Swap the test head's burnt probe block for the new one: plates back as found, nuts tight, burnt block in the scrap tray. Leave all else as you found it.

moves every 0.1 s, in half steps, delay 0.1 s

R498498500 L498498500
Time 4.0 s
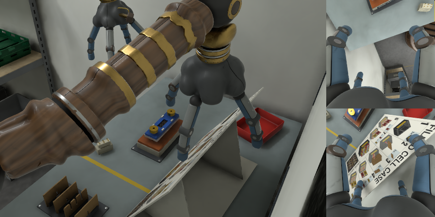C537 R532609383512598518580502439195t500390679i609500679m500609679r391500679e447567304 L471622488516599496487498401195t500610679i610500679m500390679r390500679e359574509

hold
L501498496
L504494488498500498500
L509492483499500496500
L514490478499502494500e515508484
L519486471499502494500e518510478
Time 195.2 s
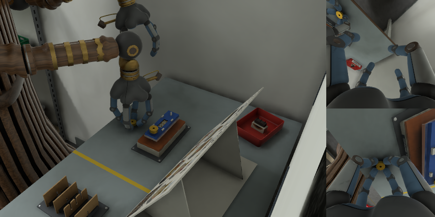C537 R481670456500600500483500401026t500478679i523500680m500523679r476500679e386588414 L488632511529595490420530552065t500542679i587500679m500458679r413500679e370591540

Rt500505497i492500495m500492495r507500496
Rt500508495i488500492m500488492r511500493
Ri489500494m500489494
R500490500m500490495
R500474500i490501495r510500495
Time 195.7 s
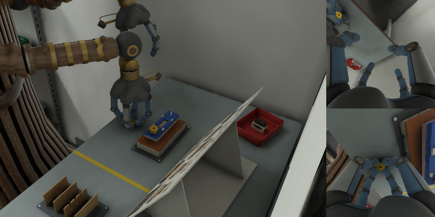C537 R481670456500600500483500401021t500480678i520499678m500521678r479500678e386588414 L488632511529595490420530552065t500542679i587500679m500458679r413500679e370591540

R498452500500494500500
R496434500500480500500
R500424500500470500500
R508420498500466500500
R522428497500466502500
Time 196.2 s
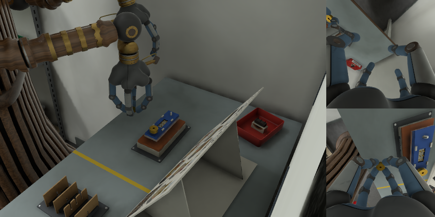C537 R482652456501600500503500400021t500480678i520500678m500521678r479500678e386588413 L488632511529595490420530552065t500542679i587500679m500458679r413500679e370591540

R542444494498466502500
R562464493498466502500
R575482490500466500500
R579492488500464500500
R579496490500464500500
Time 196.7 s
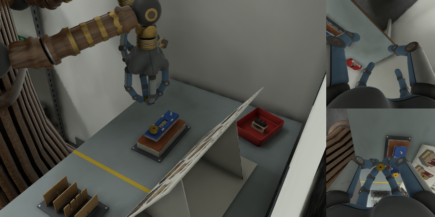C537 R499643453500600500536500407021t500480678i520500678m500521678r479500678e403592417 L488632511529595490420530552065t500542679i587500679m500458679r413500679e370591540

R575502492500468500500
R565512491500470500500
R544520492500478498500
R520526497500486498500
R502520498
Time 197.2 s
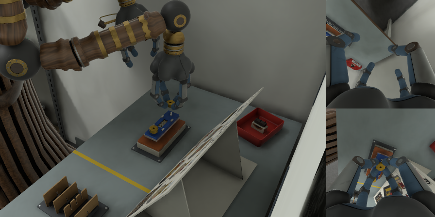C537 R514648451500600500557500418021t500480678i520500678m500521678r479500678e416594421 L488632511529595490420530552065t500542679i587500679m500458679r413500679e369591540

R496508500
R498500500
hold
hold
R498508498
R498516496
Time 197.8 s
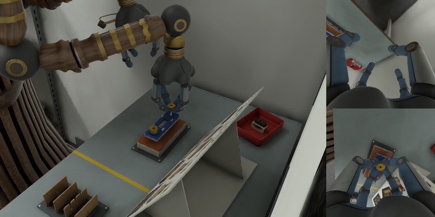C537 R514649451500600500558500418021t500480678i520500678m500521678r479500678e415594421 L488632511529595490420530552065t500542679i587500679m500458679r413500679e370591540

R498516498
R498514500
R498512500
R498510500
R498506500
